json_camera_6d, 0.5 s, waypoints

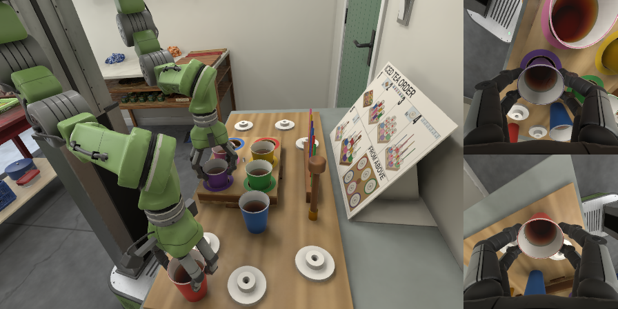R -83 215 486, 13 82 55, -80 -25 54, 54, tips 18 -35 146, 18 35 146, -18 32 146, -18 -33 146. L -44 43 709, 12 82 55, 96 -23 13, 53, tips 19 34 146, 18 -35 146, -18 -32 147, -18 33 146. Base. Camera 524, -12 -82 -55
{"right": {"position": [-0.083, 0.215, 0.486], "rotation": [-0.584, 0.513, -0.629, -0.802, -0.245, 0.545], "gripper": 0.054, "thumb": [0.018, -0.035, 0.146], "index": [0.018, 0.035, 0.146], "middle": [-0.018, 0.032, 0.146], "ring": [-0.018, -0.033, 0.146]}, "left": {"position": [-0.044, 0.043, 0.709], "rotation": [-0.236, -0.519, 0.822, 0.964, -0.233, 0.130], "gripper": 0.053, "thumb": [0.019, 0.034, 0.146], "index": [0.018, -0.035, 0.146], "middle": [-0.018, -0.032, 0.147], "ring": [-0.018, 0.033, 0.146]}, "base": [0.000, 0.000, 0.000]}

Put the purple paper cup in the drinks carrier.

{"right": {"position": [-0.084, 0.208, 0.481], "rotation": [-0.584, 0.512, -0.630, -0.802, -0.245, 0.545], "gripper": 0.040, "thumb": [0.019, -0.025, 0.145], "index": [0.019, 0.020, 0.143], "middle": [-0.017, 0.018, 0.143], "ring": [-0.017, -0.018, 0.143]}, "left": {"position": [-0.043, 0.047, 0.713], "rotation": [-0.240, -0.517, 0.822, 0.963, -0.235, 0.134], "gripper": 0.038, "thumb": [0.019, 0.029, 0.146], "index": [0.019, -0.027, 0.145], "middle": [-0.018, -0.025, 0.145], "ring": [-0.018, 0.025, 0.145]}, "base": [0.000, 0.000, 0.000]}
